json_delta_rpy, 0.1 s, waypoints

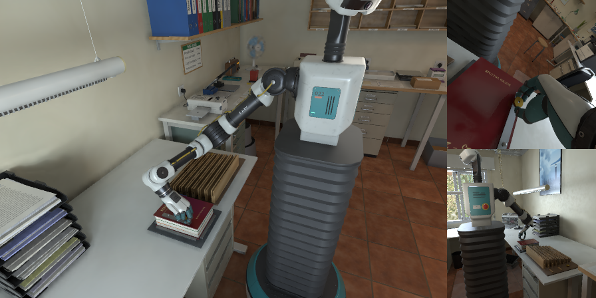R 349 -458 96, 0 -1 -100, 4 100 -1, 17, tips 13 31 124, 24 65 125, 6 62 125, -10 40 64, -21 40 58. Base. Camera 940 26 864, -77 -37 -51, -42 91 -4

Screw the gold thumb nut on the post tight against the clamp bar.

{"arm": {"position": {"x": -0.2, "y": 0.3, "z": 0.3}, "rotation": {"roll": 0.0, "pitch": -0.3, "yaw": -34.4}, "grip": 0.02, "thumb": {"thumb_x": 4.1, "thumb_y": 20.3, "thumb_z": -6.6}, "index": {"index_x": -2.0, "index_y": -11.0, "index_z": -3.0}, "middle": {"middle_x": 0.0, "middle_y": -9.4, "middle_z": -3.3}, "ring": {"ring_x": 0.0, "ring_y": 0.0, "ring_z": -3.0}, "little": {"little_x": 0.6, "little_y": 1.0, "little_z": -1.9}}, "base": {"forward": 0.0, "left": 0.1, "turn_left": 0.0}}
